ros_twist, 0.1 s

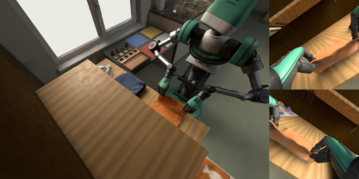R 498 -80 104, 30 16 -94, 94 8 32, 0, tips 16 38 125, 22 51 126, 6 51 125, -13 46 121, -27 49 109. L 502 113 103, 31 -16 -94, -94 8 -33, 0, tips 16 -39 125, 22 -54 127, 5 -50 126, -12 -42 119, -28 -49 109. Base. Camera 1021 156 949, -39 -43 -81, -68 73 -6

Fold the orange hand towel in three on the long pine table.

right_twist: {linear: {x: 0.000, y: 0.000, z: 0.000}, angular: {x: 0.00, y: 0.00, z: 0.00}}
right_gripper: {position: 0.000}
right_thumb: {thumb_x: 0.000, thumb_y: 0.000, thumb_z: 0.000}
right_index: {index_x: 0.000, index_y: 0.000, index_z: 0.000}
right_middle: {middle_x: 0.000, middle_y: 0.000, middle_z: 0.000}
right_ring: {ring_x: 0.000, ring_y: 0.000, ring_z: 0.000}
right_little: {little_x: 0.000, little_y: 0.000, little_z: 0.000}
left_twist: {linear: {x: 0.000, y: 0.000, z: 0.000}, angular: {x: 0.00, y: 0.00, z: 0.00}}
left_gripper: {position: 0.000}
left_thumb: {thumb_x: 0.000, thumb_y: 0.000, thumb_z: 0.000}
left_index: {index_x: 0.000, index_y: 0.000, index_z: 0.000}
left_middle: {middle_x: 0.000, middle_y: 0.000, middle_z: 0.000}
left_ring: {ring_x: 0.000, ring_y: 0.000, ring_z: 0.000}
left_little: {little_x: 0.000, little_y: 0.000, little_z: 0.000}
cmd_vel: {linear: {x: 0.135, y: 0.000}, angular: {z: 0.00}}
